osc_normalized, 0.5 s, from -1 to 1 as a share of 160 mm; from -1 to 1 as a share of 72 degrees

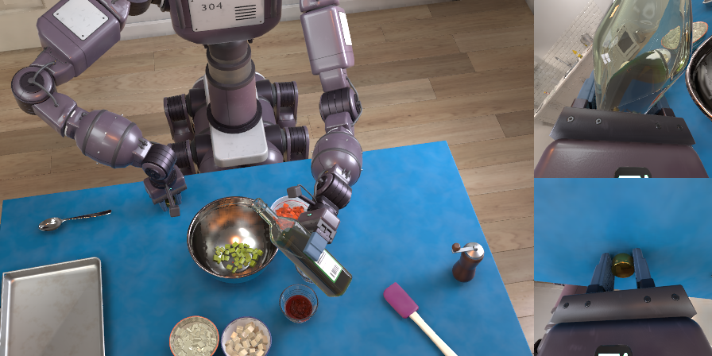R 565 -222 12, 0 0 -100, 38 -92 0, 31. L 872 77 189, 82 -57 -5, -40 -52 -75, 61. Camera 1526 -76 1431, -57 7 -82, 15 99 -2

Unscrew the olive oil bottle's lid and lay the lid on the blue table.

[-0.006, -0.001, 0.000, 0.000, 0.000, 0.000, -0.32, 0.000, 0.000, 0.000, 0.000, 0.000, 0.000, -0.09]
